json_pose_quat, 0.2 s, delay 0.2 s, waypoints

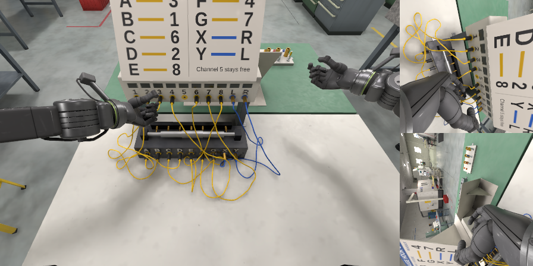R 604 -318 377, 40 87 29, 67 -6 -74, 23, tips 14 15 90, 14 64 92, 6 37 63, -8 34 55, -18 33 50. L 503 106 329, 55 -84 3, -34 -19 92, 23, tips 14 -15 91, 13 -64 91, 6 -37 62, -8 -34 55, -18 -33 50. Base. Head 0 53. Camera 128 -1 672, 61 0 -80, 0 -100 0
{"right": {"position": [0.604, -0.318, 0.377], "rotation": [0.683, -0.589, -0.076, -0.426], "gripper": 0.023, "thumb": [0.014, 0.015, 0.090], "index": [0.014, 0.064, 0.092], "middle": [0.006, 0.037, 0.063], "ring": [-0.008, 0.034, 0.055], "little": [-0.018, 0.033, 0.050]}, "left": {"position": [0.503, 0.106, 0.329], "rotation": [0.633, 0.694, 0.061, 0.338], "gripper": 0.023, "thumb": [0.014, -0.015, 0.091], "index": [0.013, -0.064, 0.091], "middle": [0.006, -0.037, 0.062], "ring": [-0.008, -0.034, 0.055], "little": [-0.018, -0.033, 0.050]}, "base": [0.000, 0.000, 0.000], "head": [-0.002, 0.919]}

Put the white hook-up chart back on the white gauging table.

{"right": {"position": [0.676, -0.246, 0.438], "rotation": [0.696, -0.473, -0.088, -0.533], "index": [0.013, 0.065, 0.092]}, "left": {"position": [0.558, 0.194, 0.391], "rotation": [0.669, 0.617, 0.000, 0.415], "gripper": 0.024, "index": [0.013, -0.065, 0.092], "middle": [0.006, -0.036, 0.062], "ring": [-0.008, -0.034, 0.054], "little": [-0.017, -0.033, 0.050]}}
